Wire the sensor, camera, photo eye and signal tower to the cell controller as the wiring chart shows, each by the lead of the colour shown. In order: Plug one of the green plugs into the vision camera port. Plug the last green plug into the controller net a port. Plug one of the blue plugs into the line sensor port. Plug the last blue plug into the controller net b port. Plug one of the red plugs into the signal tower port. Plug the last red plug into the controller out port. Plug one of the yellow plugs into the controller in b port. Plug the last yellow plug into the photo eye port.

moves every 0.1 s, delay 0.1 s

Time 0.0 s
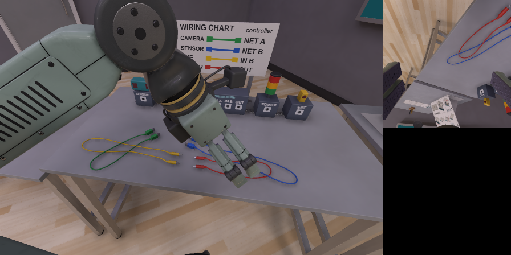C541 R515563304549586512464508593120e414555262

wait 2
R503499500500500499500
R506499499499500497500e500500499
R510498498498501495500e500499498
R514497498497501492500e500499497
R518495498497501490500e499499497
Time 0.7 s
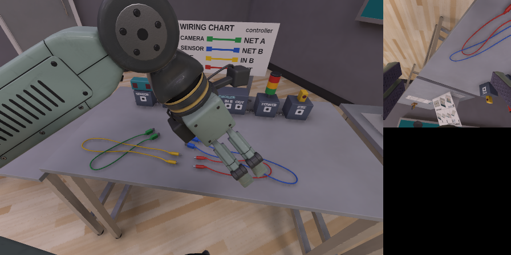C541 R518562304553584510465511593120e414554262

R521494498496500488500e499499496
R523491498495500486500e500498495
R525488499494499484500e500499496
R527485501494498481500e499501495
R527482504494496479500e500500494
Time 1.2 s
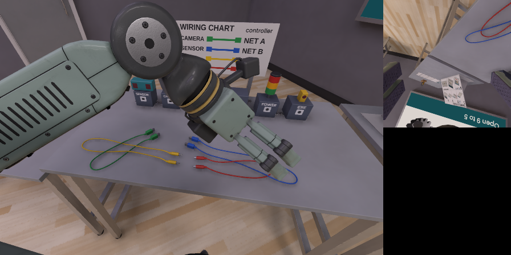C541 R530558303572569503469528591120e415553260

R525478508493494478500e499500493
R523474514492492476500e499500493
R519473520491490475500e499499491
R514472527490486475500e499499491
R508473534490483475500e499499491
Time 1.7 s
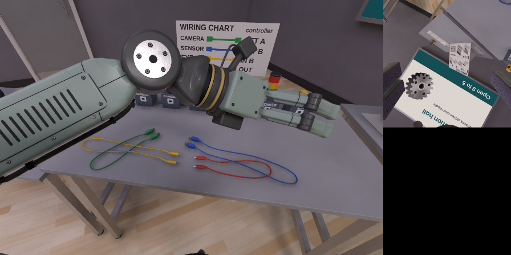C541 R542545310593535507474553580120e415552257

R500475542490480475500e499500491
R490479550489477475500e500499490
R479485557488474476500e500498490
R469494561487470479500
R458504563486467481500
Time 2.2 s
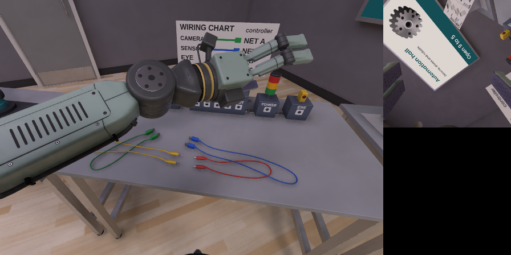C541 R538535335591499542475579556120e415550253

R450514560485466483500e501498491
R450520553484468484500e501498498
R459522545484470485500e502496509
R470522535484473487500e503494519
R474527528483475489500e506493523
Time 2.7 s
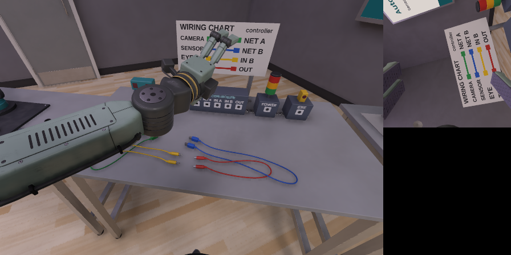C541 R516543363553496585481597517120e415549251

R474532522482475490500e506493524
R474536515482475493500e507493525
R474539508482476495500e508493524
R475540502482477497500e508493523
R475541498481477497500e508496525
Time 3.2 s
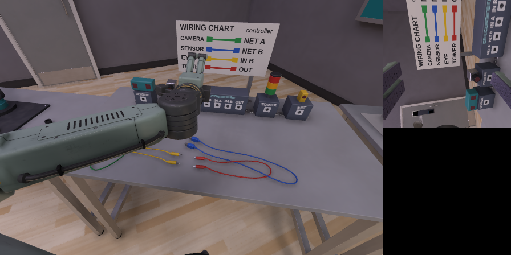C541 R502561372514521597495598480120e417547263

R476542497479476494500e508500530
R479544499477475488500e509507537
R485546499475475484500e509512540
R492545495474477485500e511513540
R498542490475479488500e513513538
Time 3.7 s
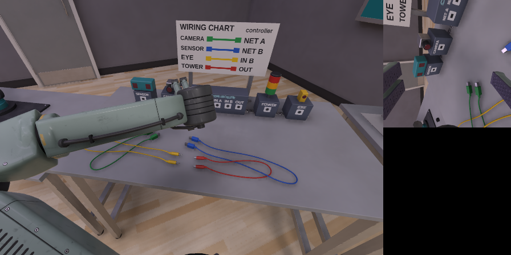C541 R492584371484558580528580447120e421550278

R502536486477482491500e513512533
R504531483479484493500e513512529
R505524483482487496500e512508524
R505519484484490498500e511507520
R504514487487492499500e509506516
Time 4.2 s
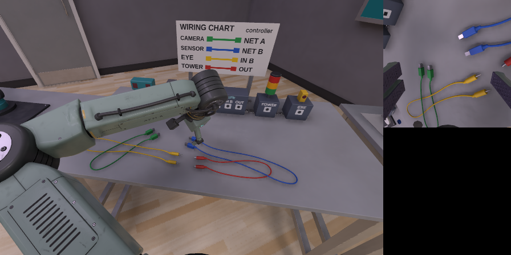C541 R493600363474585546554552434120e427556294

R504510490490494499500e507506513
R503506493494496500500e505504509
R502503496497498500500
hold
R500500500
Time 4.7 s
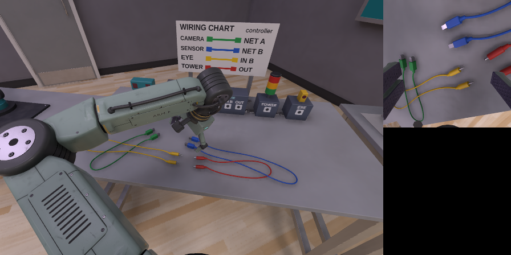C541 R494604359472590532560543432120e431559300

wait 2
B500501500
B502505500
B506513500
B509521500
B512528500
B514533500
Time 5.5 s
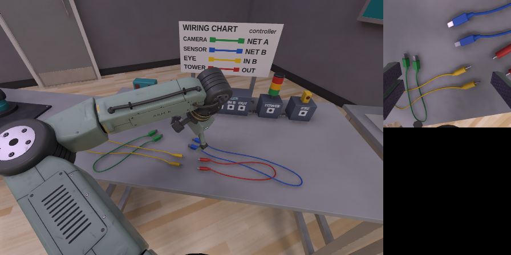C541 R494604359472590532560543432120e430559300

B516537500
B516539500
B516539500
B515537500
B514533500
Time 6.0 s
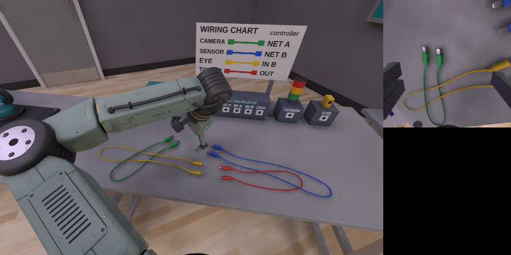C541 R494604359472590532560543432120e431559300

B511527500
B508520500
B505513500
hold
hold
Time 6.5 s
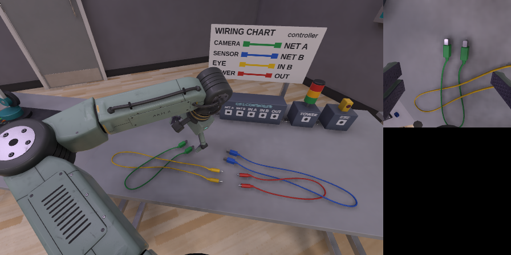C541 R494604359472591532560542432120e431559300

hold
hold
hold
hold
R500501500500500500460
R499504501500500500460e500496498
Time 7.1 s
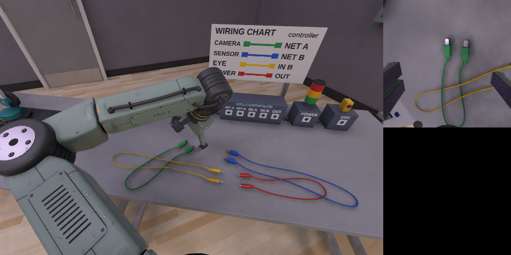C541 R494604359472590532560543432120e431559300

R498507502500500500460e500494497
R497508502500500500460e499494496
R497509503500500500460e499494496
R497509503500500500460e499496497
R498509503500500500460
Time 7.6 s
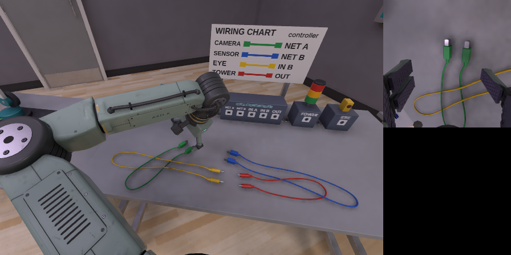C541 R493608360472590532560543432093e430556299

R498509503500500500460
R498509502500500500460
R498509502500501500460
R497509503500501500465
R497509503
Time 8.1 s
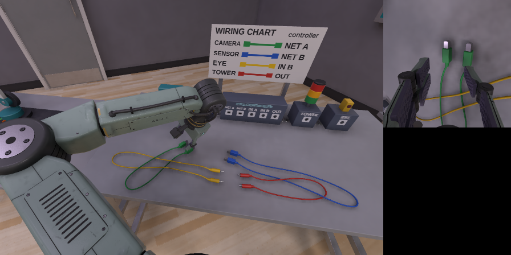C541 R492613362472590532560543432047e430558299

R497509503
R498509503
R498509503
R498509503
R497509503
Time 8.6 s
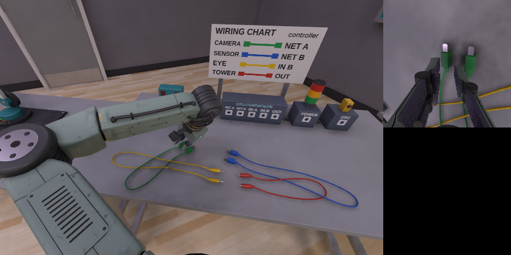C541 R491617363472590532559543432021e429561299

R498508502
R499507501
R498505502
R497502503
R495503505
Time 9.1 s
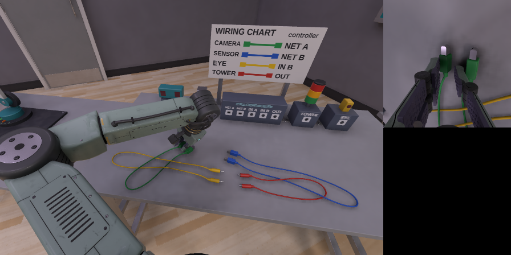C541 R490621365472590532559543432021e429563299

R495504505
hold
hold
R499502501
R499502501500500500494
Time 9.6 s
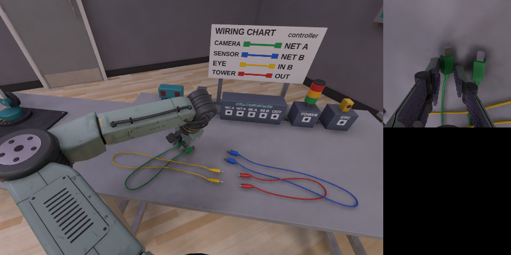C541 R488621366472590532559543432021e428564299

hold
hold
hold
hold
hold
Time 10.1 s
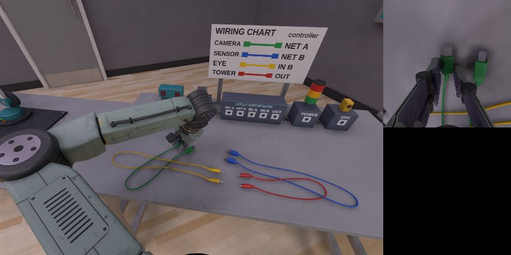C541 R488621366472590532560543432019e428564299

R499502501496500497500
R497503503490500492500
R496503505486500488500e497510499
R495504505485500487500
R496502504489500490500
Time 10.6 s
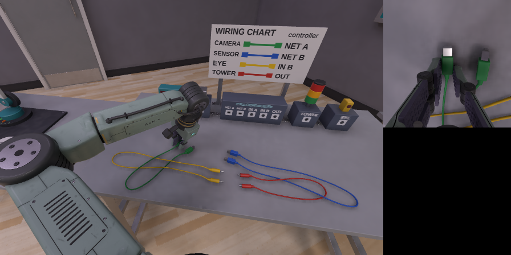C541 R487622367481596521563528428016e427566299

hold
R499501501499500499500
hold
R500501500500500500492
R500501500500500500492
